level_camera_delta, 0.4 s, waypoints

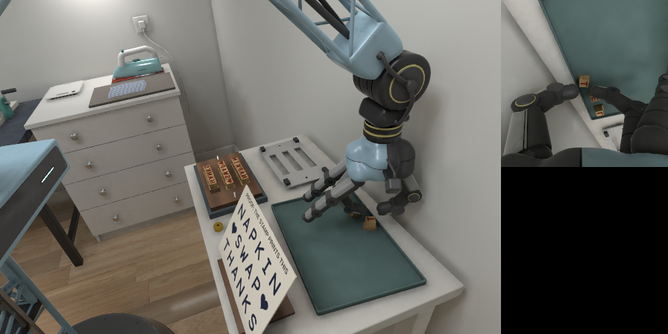R 191 452 457, 1 100 0, -99 1 15, 18, tips 0 -22 158, 30 125 157, 0 20 160, -30 125 157. Base. Camera 502, -7 57 82, 99 12 0

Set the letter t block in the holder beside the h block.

R499521501500501500500t500500500i500500500m500500500r500500500 B500500500
